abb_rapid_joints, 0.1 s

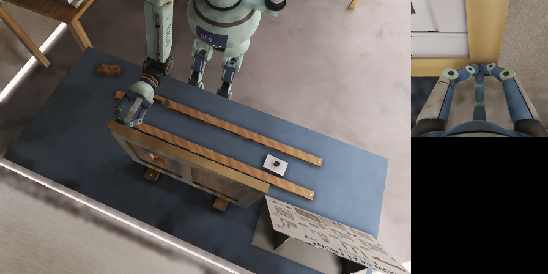R joints 9 47 116 -9 -80 32, 652 -67 311, 100 0 0, 0 -49 87, 2, tips 0 -9 146, 8 4 146, -8 5 146. Torso joints 301. Base. Camera 874 277 1026, -36 -12 -92, -39 92 3
MoveAbsJ [8.8,47.1,116.2,-9.0,-79.9,32.2], vmax, fine, tool0;
g_MoveTo 2.0;
Set_thumb [0.0,-9.0,146.1];
Set_index [8.0,4.2,146.0];
Set_middle [-7.6,4.6,146.4];
Set_torso [300.5];
Set_base [0.0,0.0,0.0];

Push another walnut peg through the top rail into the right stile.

MoveAbsJ [8.7,47.3,115.2,-8.9,-79.0,32.3], vmax, fine, tool0;
g_MoveTo 2.7;
Set_thumb [0.0,4.8,138.2];
Set_index [-10.7,-5.0,134.1];
Set_middle [8.8,-7.1,135.2];
Set_base [0.1,0.0,0.0];
